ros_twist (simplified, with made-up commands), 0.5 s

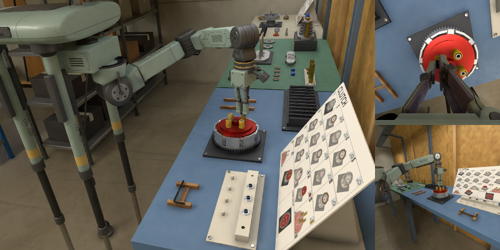R 710 20 136, 0 0 -100, -37 -93 0, 5. Base. Camera 834 -919 605, -29 82 -49, 95 29 -8

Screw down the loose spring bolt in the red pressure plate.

twist: {linear: {x: 0.003, y: -0.003, z: 0.002}, angular: {x: 0.01, y: 0.00, z: -2.21}}
gripper: {position: 0.006}
cmd_vel: {linear: {x: 0.000, y: 0.000}, angular: {z: 0.000}}
